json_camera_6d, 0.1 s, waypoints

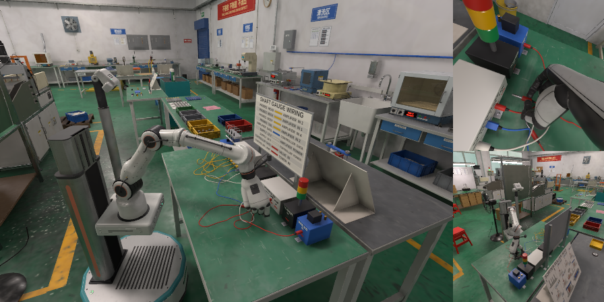R 164 272 1067, 14 65 75, 27 70 -66, 0, tips 24 52 154, 26 80 157, 9 64 89, -15 61 79, -31 59 72. Base. Camera 1554, 0 -91 -42
{"arm": {"position": [0.164, 0.272, 1.067], "rotation": [0.951, -0.298, 0.079, 0.274, 0.699, -0.660], "gripper": 0.000, "thumb": [0.024, 0.052, 0.154], "index": [0.026, 0.080, 0.157], "middle": [0.009, 0.064, 0.089], "ring": [-0.015, 0.061, 0.079], "little": [-0.031, 0.059, 0.072]}, "base": [0.000, 0.000, 0.000]}

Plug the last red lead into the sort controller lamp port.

{"arm": {"position": [0.174, 0.277, 1.073], "rotation": [0.945, -0.316, 0.081, 0.289, 0.700, -0.653], "gripper": 0.000, "thumb": [0.026, 0.063, 0.149], "index": [0.028, 0.068, 0.150], "middle": [0.009, 0.063, 0.089], "ring": [-0.015, 0.062, 0.079], "little": [-0.030, 0.059, 0.072]}, "base": [0.000, 0.000, 0.000]}
